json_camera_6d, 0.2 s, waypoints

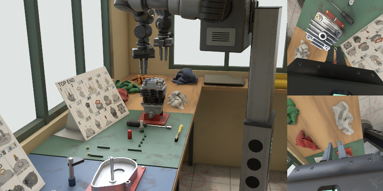R 120 -223 2016, 2 96 28, 93 9 -35, 18. L 0 -125 1745, 1 96 28, -98 6 -18, 9. Base. Camera 1435, -1 -96 -28
{"right": {"position": [0.120, -0.223, 2.016], "rotation": [0.364, -0.268, 0.892, 0.931, 0.087, -0.354], "gripper": 0.018}, "left": {"position": [0.000, -0.125, 1.745], "rotation": [0.193, 0.273, -0.943, -0.981, 0.061, -0.183], "gripper": 0.009}, "base": [0.000, 0.000, 0.000]}

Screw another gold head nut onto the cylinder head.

{"right": {"position": [0.120, -0.223, 2.016], "rotation": [0.351, -0.264, 0.898, 0.936, 0.087, -0.341], "gripper": 0.018}, "left": {"position": [0.021, -0.139, 1.778], "rotation": [0.421, 0.253, -0.871, -0.907, 0.127, -0.402], "gripper": 0.007}, "base": [0.000, 0.000, 0.001]}
